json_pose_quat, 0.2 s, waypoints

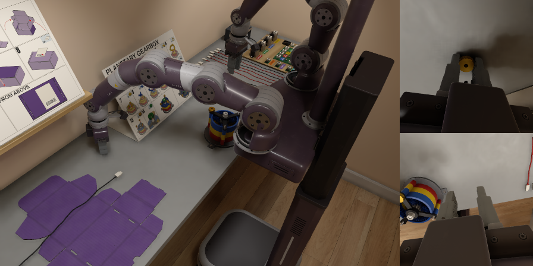R 342 -202 197, -1 0 -100, -5 -100 0, 34. L 571 328 18, 1 -1 -100, 77 -64 1, 23. Base. Camera -167 932 948, 36 -65 -67, -83 -55 7
{"right": {"position": [0.342, -0.202, 0.197], "rotation": [0.002, 1.000, -0.023, -0.004], "gripper": 0.034}, "left": {"position": [0.571, 0.328, 0.018], "rotation": [0.004, 0.906, 0.424, 0.002], "gripper": 0.023}, "base": [0.000, 0.000, 0.000]}

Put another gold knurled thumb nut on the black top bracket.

{"right": {"position": [0.343, -0.202, 0.196]}, "left": {"position": [0.571, 0.327, 0.019], "rotation": [0.000, 0.906, 0.424, 0.003], "gripper": 0.016}, "base": [-0.001, 0.000, 0.000]}
